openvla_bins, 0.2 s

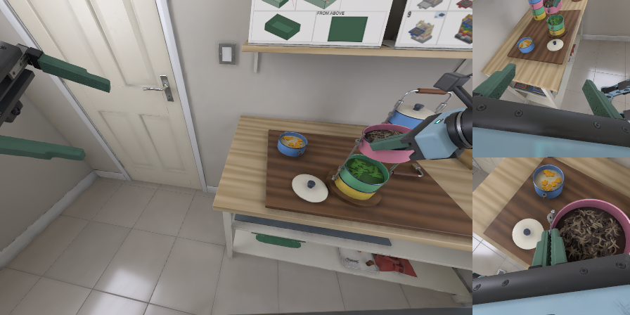R 349 -31 386, -25 12 96, 83 -48 28, 3. L -211 -61 223, 84 19 51, 4 91 -41, 110. Base. Head -1 43. Camera 466, 0 -73 -68

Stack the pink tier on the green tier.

128 128 128 128 127 127 1 128 128 128 128 128 128 255 128 128 128 128 128
